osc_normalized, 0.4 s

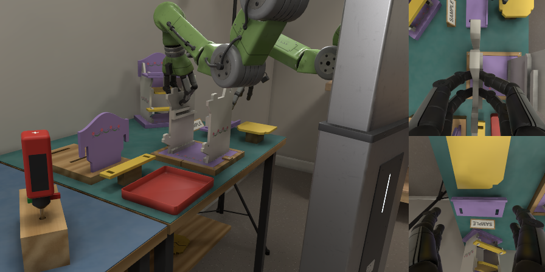R 464 -209 927, 32 -1 -95, -26 96 -10, 126, tips 18 -74 147, 18 74 147, -18 74 147, -18 -74 147. L 438 84 965, 11 -30 -95, -96 -27 -3, 2, tips 18 7 145, 18 -11 145, -18 -10 145, -18 8 145. Base. Camera -410 803 1179, 69 -67 -29, -69 -73 5

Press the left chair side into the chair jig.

[0.006, -0.001, -0.004, 0.000, 0.000, 0.000, -1.00, 0.000, 0.000, 0.000, 0.000, 0.000, 0.000, 0.000, 0.000, 0.000, 0.000, 0.000, 0.000, 0.006, -0.001, 0.062, 0.000, 0.000, 0.000, 1.00, 0.000, -0.006, -0.003, 0.000, 0.000, 0.000, 0.000, 0.000, 0.000, 0.000, 0.000, 0.000, 0.000, 0.000, 0.000]
